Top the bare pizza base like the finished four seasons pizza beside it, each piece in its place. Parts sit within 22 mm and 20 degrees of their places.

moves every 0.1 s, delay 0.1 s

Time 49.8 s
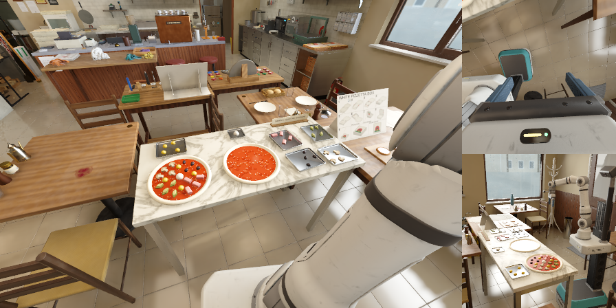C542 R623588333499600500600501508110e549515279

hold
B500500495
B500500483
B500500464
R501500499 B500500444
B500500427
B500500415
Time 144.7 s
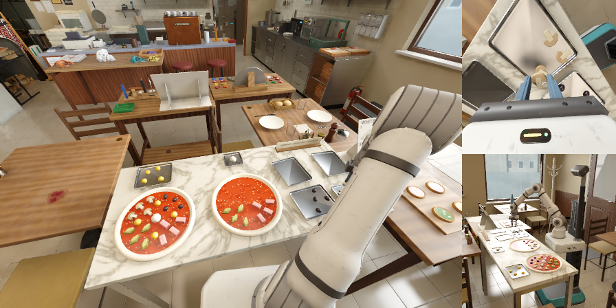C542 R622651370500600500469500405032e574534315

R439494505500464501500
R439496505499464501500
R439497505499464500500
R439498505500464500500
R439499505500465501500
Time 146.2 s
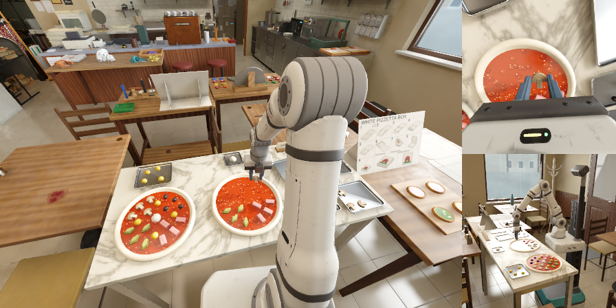C542 R523650379501600500599499515032e529525315

R451503505500471501500
R463503504500478501500
R475502503500485500500
R487504501500492500500
R496506501
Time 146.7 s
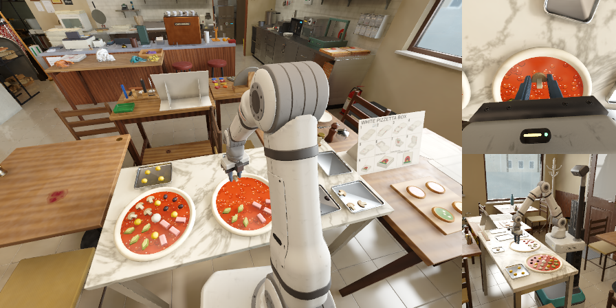C542 R505652381501600500586499550032e521528318

hold
R501501500
hold
R500500500
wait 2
R500508501
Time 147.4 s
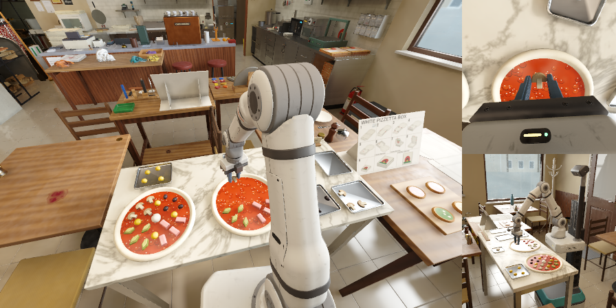C542 R505653381500600500586500550032e521528318

R500517503
R500521503
R500518501
R501513499
R500508500500500501507
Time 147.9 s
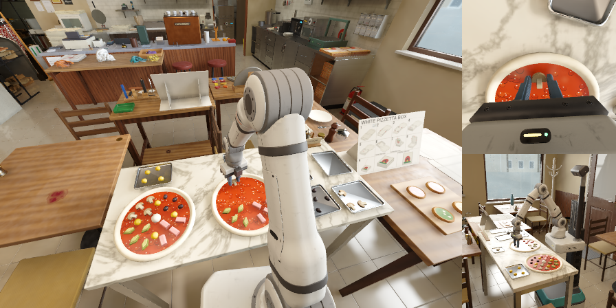C542 R505662382501600500587500550032e519532324

hold
R500500500500500500500
hold
hold
hold
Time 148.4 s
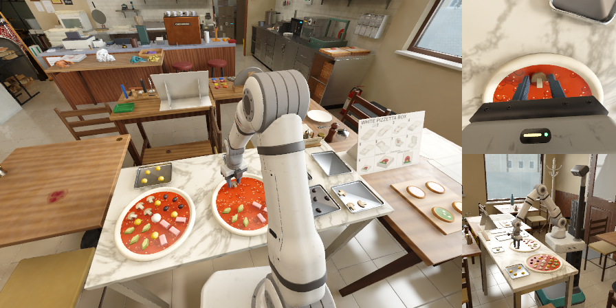C542 R505663382500600500586500550039e519533325

R500492500
R502484499
R511485498500504500500
R522491497500509500508
R535493497500514500500
